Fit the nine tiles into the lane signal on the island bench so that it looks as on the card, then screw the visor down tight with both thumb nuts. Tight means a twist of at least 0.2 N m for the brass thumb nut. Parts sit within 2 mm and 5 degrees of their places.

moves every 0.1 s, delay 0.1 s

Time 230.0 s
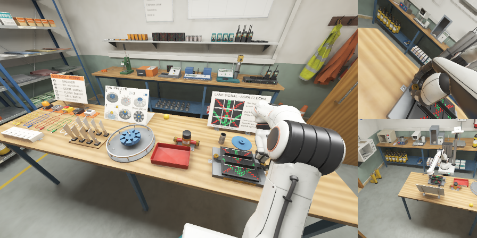C536 R616645344500600494491495401016t521548676i534586677m509585677r486560580l469559572e567551293

R502500499500551500500
R501500498501549500500
R501499498502546501500t502514496m500494497r500501499
R501499498502543501500
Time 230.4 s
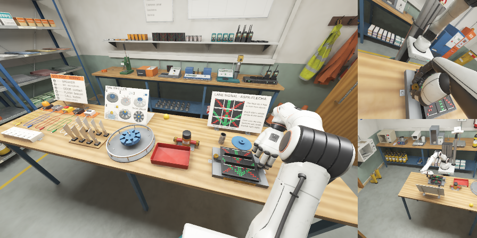C536 R617645344497600495426495433016t521549676i534586677m509585677r486560580l469559572e578557294

R500499498501539501500t502510497i499494498m500496498
R500498498501523500500t501503499i499498500m500498500r500499500
R499497499502505500500t500499500i500501500m500501500
R499497499502485500500t500499500i500501500m500501500
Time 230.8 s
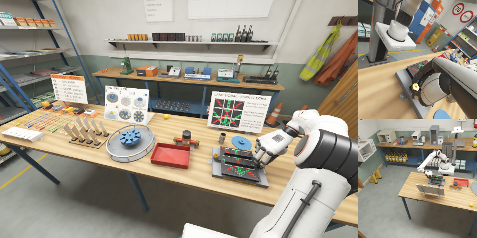C536 R617645344495600497404495472017t521548676i534587678m509586677r486560579l469559572e582555288

R499497500501468501500t500499500i500502500m500502500
R499498501500459501500t500498500i500503500m500502500
R499500501500455500500t500494500i500506500m500506500r500500502l500499502
R498500500499453499500t500490500i500508500m500510500r500499502l500500504
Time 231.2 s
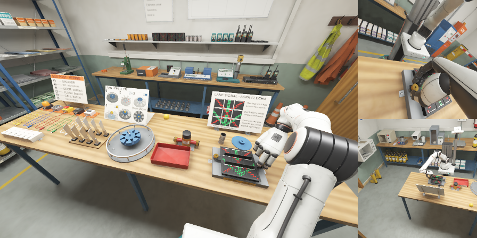C536 R617644344496600497428495431023t522545676i534589678m509589677r486560580l469559573e580556292

R497499500499450499500r500498508l501497507
R498499500499448499500m500504500r500499506l501499504
R498499499498449499500r500499504l501498506
R498499499498448499500r500500503l501498504
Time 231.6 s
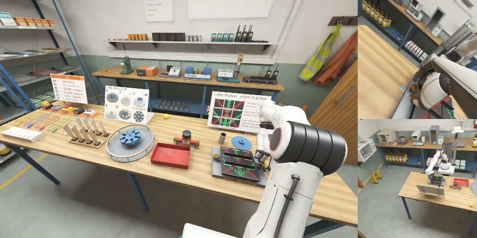C536 R617644344499600496496496400040t522536676i534597678m509598677r486558587l469557579e569552293

R498498499499448499500t500500501m500499501l501498504
R498498499500448500500r500500503l500500502
R499498499500449500500r499500503l500500502
R499498498500450499500r499500503
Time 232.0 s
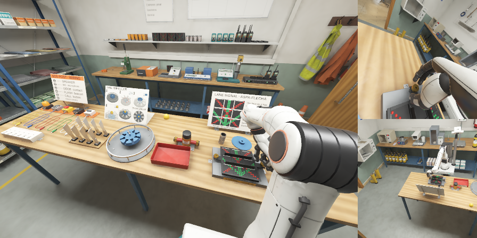C536 R616644344503600496568495426040t521536677i534597678m509597678r486558590l470555584e557543281

R498499498501451499500r500500503
R498499498501452500500
R499500497501455500500t500504500i500498500m500497500
R499501498501457500500t500509500i500492500m500491500
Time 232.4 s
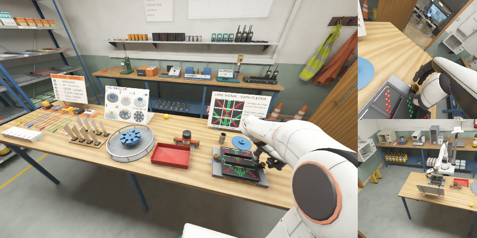C536 R616644344505600498599495491039t521536677i534597678m509597678r486558593l469555585e549536259

R500500498502461500500t500513500i500489500m500487500
R500500498502477500500t499507499i500492500m500497499
R500500498502492499500t500505499i499499500m500498499r500500499l501500499
R500500499501499499500t500509497i499498499m500497498r500500496l501501497
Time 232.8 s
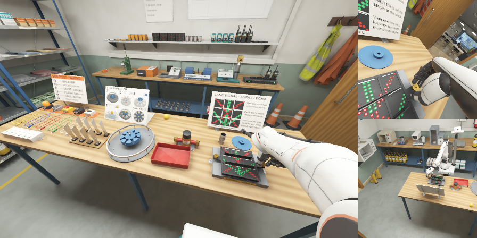C536 R616645344505600501593495536020t522546677i534586678m509588678r486558594l470555585e544535245

Rt500515495i498495498m499492497l501501496
Rt500515495r500500496l501501496
R501499500500503500500t500516495i499494498m500493497r500500496l501501496
R501499500500517500500r500500496
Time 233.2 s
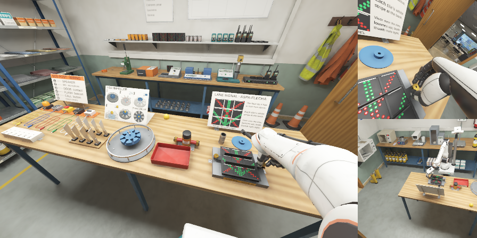C536 R616645344505600502593495535016t522548676i533586677m508585677r486558589l470556580e543535244

R501499501500533500500m500494498r499501496l500501497
R501499501500542500500r499501496l500501497
R501499501500545499500r500501496l500501497
R502499501499547499500r500501496l500501497
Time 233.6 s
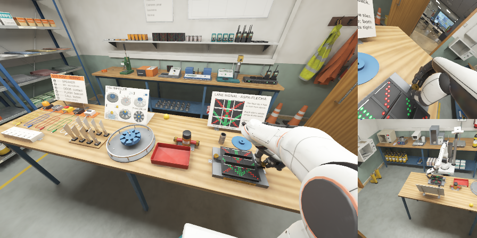C536 R616645344505600500599495486016t522548676i533586677m509585677r486558584l470558576e547535254

R502499501499548500500
R502499501499551501500r499502498l500501498
R502499501499552501500
R502500500499551501500
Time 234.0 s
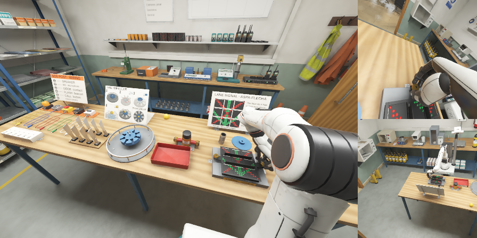C536 R616645344504600497563495423016t521548676i533586677m508585677r486560580l469559573e555541277

R502500500500551500500
R502500499500551500500
R502500499500552501500
R502500499500552501500
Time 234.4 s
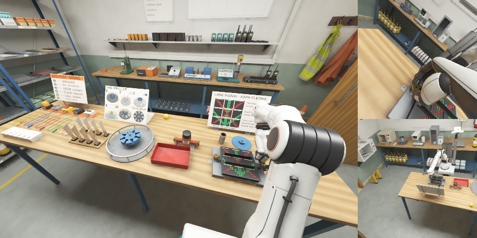C536 R616645344501600495491495401016t521548676i533586677m508585677r486560580l469559573e567551292

R501500499501551501500t503515495m500493497r500501499
R501500499501550501500
R500499498501547501500
R500499498501544501500
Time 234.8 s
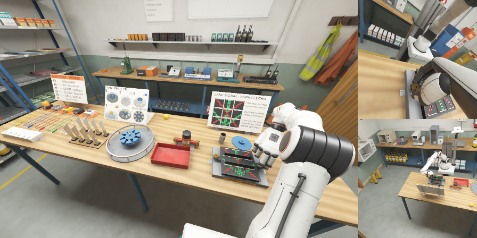C536 R617645344497600495425495434015t523549676i533586677m509585677r486561580l469559573e578557294

R500499498502538500500t501511497i499495498m500495498
R499498498502523500500t500504499i500498499m500498499
R499497499502506501500t500499500i500501500m500501500
R499497500502485501500i500502500m500502500
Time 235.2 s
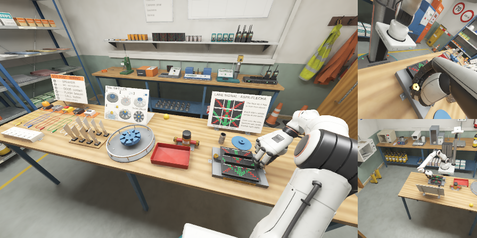C536 R617645344496600497404495472017t522547676i534586677m509585677r486561580l469559572e582555288

R499497500501468501500t500499499i500502500m500502500
R498498501500459500500t500498500i500502500m500502500
R498499501500456500500t500494500i500506500m500506500r500499502l500499502
R498500500499452499500t499490501i500508501m500510501l500500504
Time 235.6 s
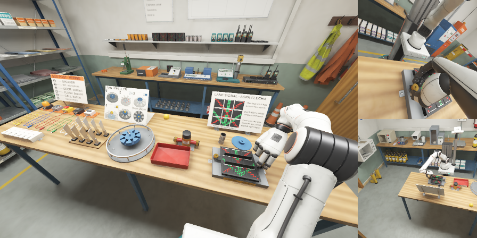C536 R617644344496600497428495430022t523545676i534589677m509589677r486561580l469559573e580556292

R498500500499450499500m500508501r500497508l501497507
R498499500499449499500r500498506l501498504
R498498500498448499500l501498507
R498498499498449499500r500500503l501499505
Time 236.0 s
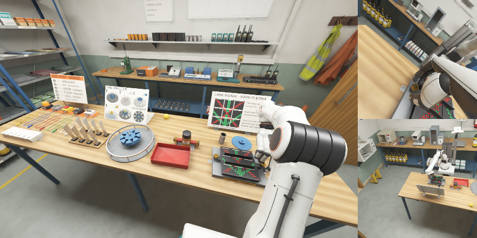C536 R617644344499600496495496400040t522536676i534597678m509597678r486558587l469557579e569552293

R498499499499448499500r500500503l501499504
R499499499500448500500r500500503l501500502
R499498499500449500500r500500503
R498498498500450499500r500500503l500500501
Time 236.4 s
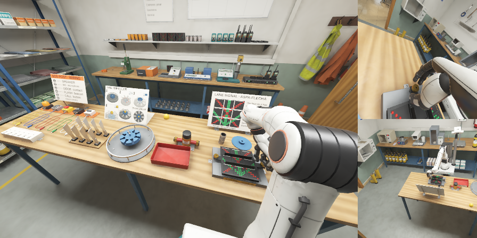C536 R616644344503600496567495426040t522536677i534597678m509597678r486558591l470556584e557543281

R498498498501451499500
R498499498501453500500r500499502
R499500497501455500500t500503500i500497500m500497500
R499501497501457500500t500508500i500492500m500491500r500500501
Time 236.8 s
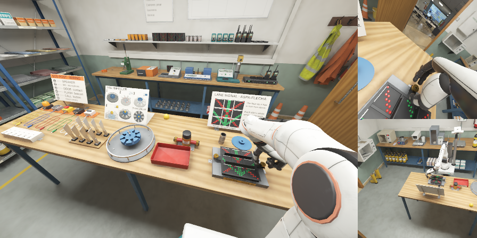C536 R616644344505600498599495491040t522536677i534597678m509597678r486557594l469556585e549536260

R500501498502461500500t500512500i500488500m500488500
R500500498502476500500t499511500i500493500m500489500
R500500498t499503500i500494500m500494500
R500500499501499499500t499501499i500498499m500499499r500500499
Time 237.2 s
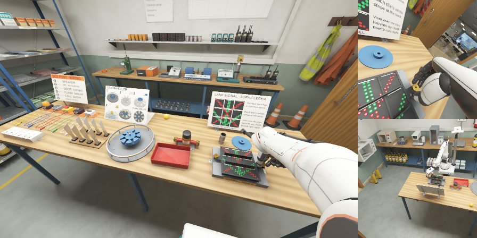C536 R616645344505600501593495536018t523546677i534586678m509586679r486557594l469556585e544535245

Rt500507497i499495498m500496497r500500496l501500497
Rt500514496i498494498m500494497l501501496
R500500500500503500500t500513496r500500496
R500500500500517500500t500514496i499493498m500494497r500500496l501501496
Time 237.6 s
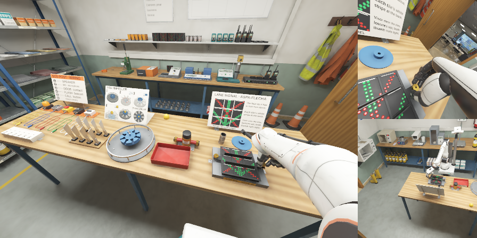C536 R616645344505600502593495535016t522547676i533585678m509585677r486557590l470556582e543535244

R500500501500533500500m500493497r500500496
R501500501500541500500t501515496i499492498m500492497r500501496l501501497
R501500501499545500500r500501496l500501497
R501500501499547500500r499501496l500501497
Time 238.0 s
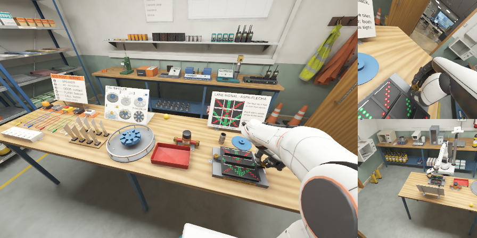C536 R616645344505600500599495486016t521547676i534584678m509584677r486558586l470557578e547535254

R501500501499548500500t502516495r499501496l500501497
R501500501499550500500
R501500501499551500500t503516495r500502497l500501497
R501500501499551501500
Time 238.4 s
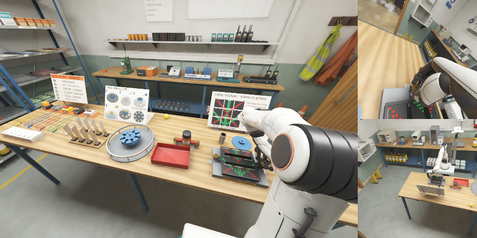C536 R616645344504600497563494422015t521547676i534584678m509585678r486558582l469559574e555541277

R502500501500550501500
R502500500500551501500i498492497r499502499
R502500500500552501500
R502500500501551501500
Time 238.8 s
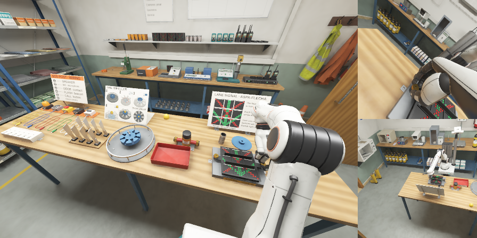C536 R616645344501600494490494401015t522548676i534584678m509585678r486561579l469559572e567551293

R502500499501551501500
R501500499501548501500
R501500499501545501500
R501500498502542500500
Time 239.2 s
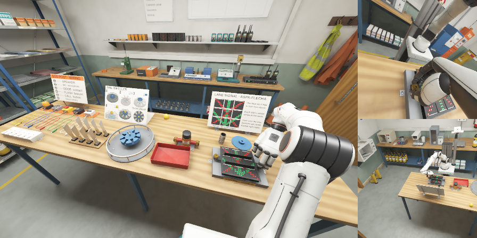C536 R616645344497600495425494434015t523548676i534585678m509584678r485561579l469559572e579557294

R501499498502537500500t501511497i498493498m499494498
R500499499502523500500t500504499i499498499m500498499
R500498499502505500500t500499500i500501500m500501500
R499497500502484500500t500499500i500501500m501502500
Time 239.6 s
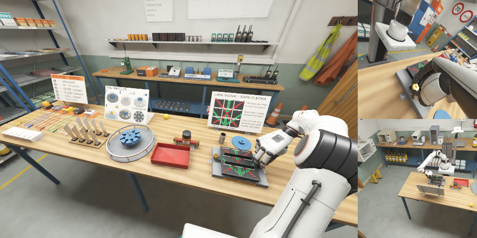C536 R617645344495600497404495473017t523547676i534585678m509585678r485561579l469559572e582555288

R499497500502468501500t500498500i500502500m500502500
R499498501500459501500t500498500i500502500m500502500
R499499501499455500500t500494500i500507500m500506500r500499502l500499502
R498500501499452499500t499490500i500511499m500511499
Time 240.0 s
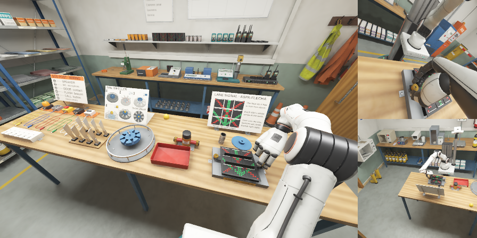C536 R617644344496600497428495430023t523544676i534589678m509588678r485561579l469559572e580556292

R498500500499450499500t499493500m500509500r500497508l501497507
R498499499499448499500i500504500m500504500r500498506l501499504
R499498499499448499500r501496506l501498507
R499498499499449499500r500498505l501499506
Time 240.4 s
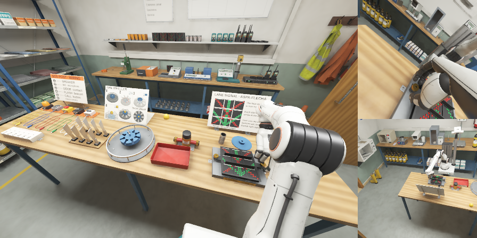C536 R616645344499600496496495400040t522536676i534598678m509597678r486558587l469557578e569553294

R498498499499448499500i500499500
R498498499499449500500r500500503
R499498498500449500500r500501502l501500501
R499498498500450499500r500501502
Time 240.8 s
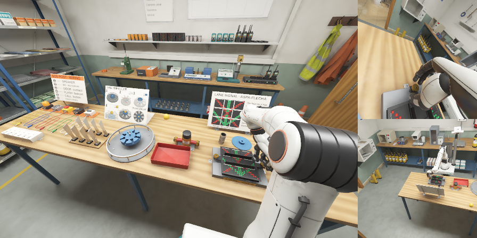C536 R616644344502600495567495426040t522536676i534597678m509597678r486556592l470556584e557543281

R499498497501451499500r500501502l500500501
R499499498501453500500
R499500498501454500500i500497500m500498500
R499501498501456500500t500506500i500492500m500492500
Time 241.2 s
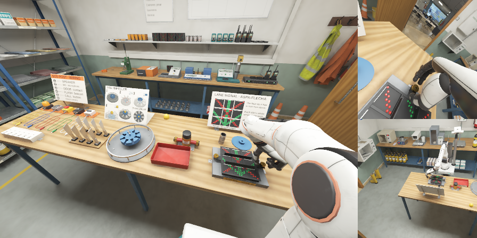C536 R616645344504600498599495491039t522536676i534597678m509597678r486557594l470556585e549536260

R499501497501461500500t499510500i500488500m500489500
R500500497502477499500t499509501i500489500m500489500
R500500498502492499500t499508501i499494500m500495500
Rt499498500i499499500m500500499
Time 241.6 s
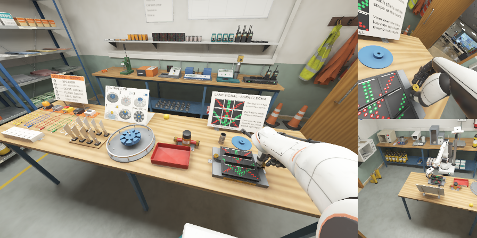C536 R616645344505600501593495536019t522545677i534585678m509586678r486557594l470556585e544535245

Rt500503498i499497499m500497498r500500498l501500498
R500501499500503499500t501509496i499494498m499493497r500500496l501500496
R500501500500517500500t501512497i499494498r500500496
R500500501500533500500t500509497m500495498r500500496l501501496
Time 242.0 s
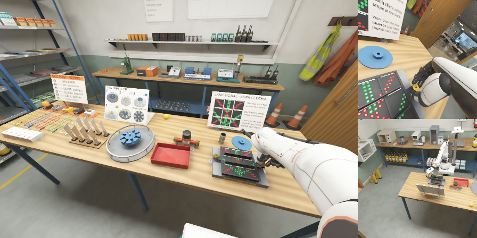C536 R616645344505600501595495531017t522547676i534584678m509585677r486557591l470556582e543535244

R500500501500541499500r500500496l501501496
R501500501499544499500t501510497i499494498r500500496
R501500501499547500500t502512497m500495498r500501496l500501497
R501500501499549500500t502513497i499494498m500494498r500501496l500501497
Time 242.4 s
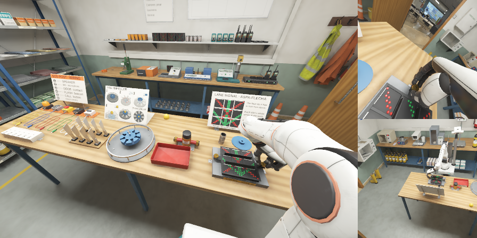C536 R616645344506600499595494469016t521546675i534583678m509585677r486557586l470557578e549536260

R501500501499550501500t502515496i498492498m499493498r499501496l500501497
R501500501499551501500r499501497l500501497
R501500501499552501500
R501501500500551501500r500502498l500501498
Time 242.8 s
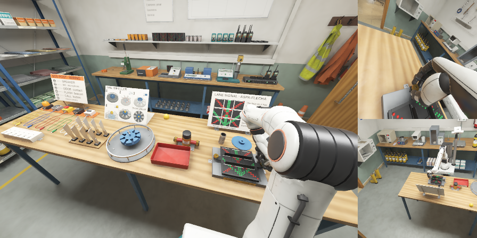C536 R616645344504600496547494412015t521547676i534584678m508585678r486558582l469558574e557543282

R501501500500551501500
R501501500500552501500
R501501500501550501500t502513496r499502499
R501501499501550501500
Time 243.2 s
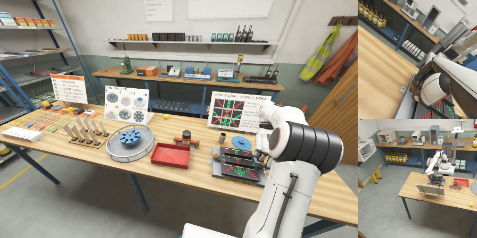C536 R616645344500600494471494404015t521548675i534584678m508585678r486559580l469559572e570554295

R501500499501549501500
R501500499501546501500
R500500499502542501500
R500500499502538500500t501509497i499493497m500495498
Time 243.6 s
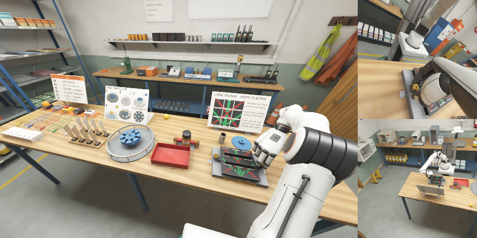C536 R617645344496600495415494447015t522548675i534584678m508584677r485561580l469559572e580557293

R500499499502523500500t500503499i500498499m500498499
R500498500502505500500t499500500i500501500m500501500
R500497500502484500500t500499500i499502500m500502500
R499497501502467501500t500499500i499502500m500502500
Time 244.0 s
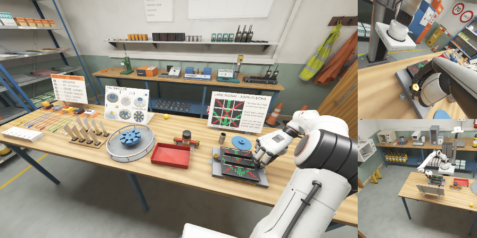C536 R617645344495600497405495469018t522546676i534586678m508585678r485561580l469559572e582555288

R499498501501458500500t500498500i500502500m500502500
R499499501500455500500t500494500i500506500m500507500r500499502l500499502
R498499500499452499500t499490500i500511499m500512500r501496504l500500504
R498499500498449499500t500492501m501509500r500497509l500499505
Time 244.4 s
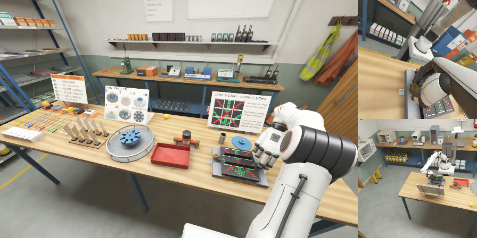C536 R617645344496600497441496419028t522542676i534591678m508591678r486560581l469559573e578556293

R498498499498448499500t500496501i500505500m501504500r500500506l501497508
R499499499499448499500i500499500r500500505
R499498499499449499500i500498500r500500503l501499503
R499497499499449499500r500500503l501500502
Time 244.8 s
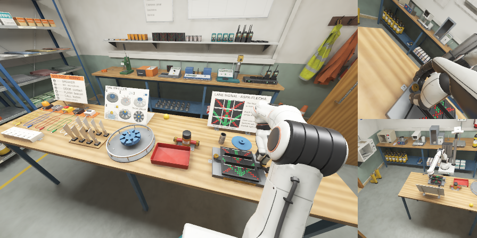C536 R616645344500600496515496401040t521536677i534598678m509598678r486558589l469556582e566550292

R499497499499448499500r500500503l501500502
R499498498500448499500r500500503
R499498498500449500500l500499502
R499498498500450500500r500500502
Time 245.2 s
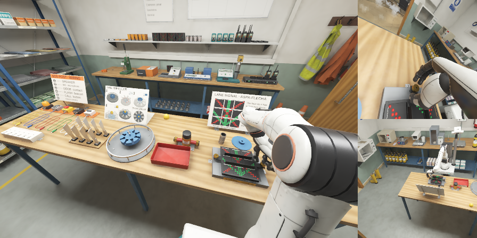C536 R616645344503600497580495440040t522536677i534597678m509598678r486557593l470556584e555540276

R498499498500452499500t499499500
R499500497500454499500t499502500i500498500m500498500
R499501497501456499500t499508500i500492500m500492500
R500501497501461499500t499511500i500489500m500489500
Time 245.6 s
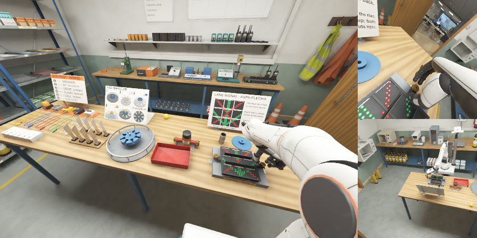C536 R616645344504600499600496507037t522538676i534596678m509596678r486557594l469555585e548535255

R500501496501476499500t499510500i500489500m500488500
R501501497501491499500t499502499i500499499m500499499r500500499l501501499
Rt499507498i499498499m500498498r500500496l501501497
Rt499513496i499496498m499495497l501501496
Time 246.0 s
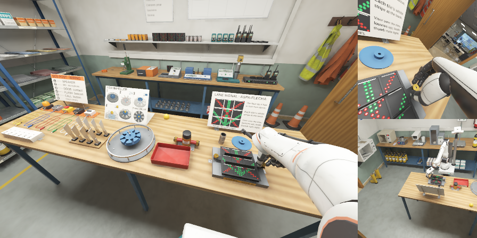C536 R616645344504600502593495536020t523546676i534586677m509588678r486557593l470556585e543535244

R501500499500503499500t500514496m499494498r500500496l501501496
R501500500499517499500t500515496i499494499m500492498r500500496l501501496
R501500500499533499500m500493498r500500496
R502500501499542499500t500514496i499494498r500501496l500501497
